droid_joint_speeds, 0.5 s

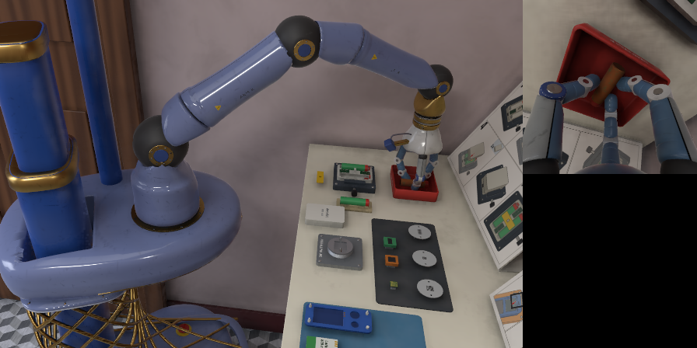R joints 4 48 3 67 -2 64 -69, 645 -31 19, 1 0 -100, 39 92 0, 23, tips 0 -23 147, 14 10 147, -14 10 147. Torso joints 418. Base. Camera 31 -908 681, 22 81 -54, 97 -25 2

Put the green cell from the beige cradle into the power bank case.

[0.00, 0.00, 0.00, 0.00, 0.00, 0.00, 0.00, 0.76, 0.000, -0.005, -0.001, 0.011, 0.005, 0.000, -0.011, 0.004, -0.001, 0.000, 0.000, 0.000, 0.000]
